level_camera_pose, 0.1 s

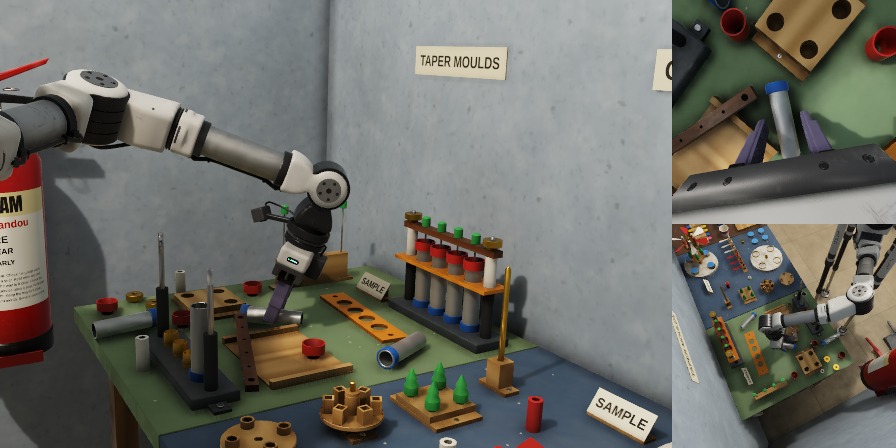R -88 409 1137, -36 93 5, 13 0 99, 46. Base. Camera 1237, 1 23 97, 100 -3 0
R478602534464593505513500599046 B500500500

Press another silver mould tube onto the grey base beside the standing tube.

R478605534464593505513500599006
